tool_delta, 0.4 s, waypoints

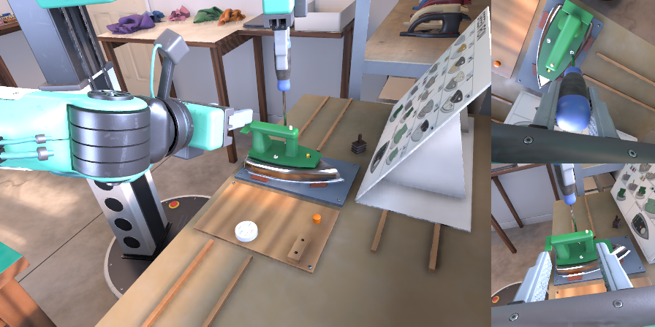R -51 222 442, 46 35 82, 87 1 -50, 52. L 50 208 619, -1 100 1, 21 -1 98, 29. Base. Camera 1254, -6 58 81, 99 11 0

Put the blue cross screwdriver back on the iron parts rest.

R500500500 L504487460500500400489 B500500500
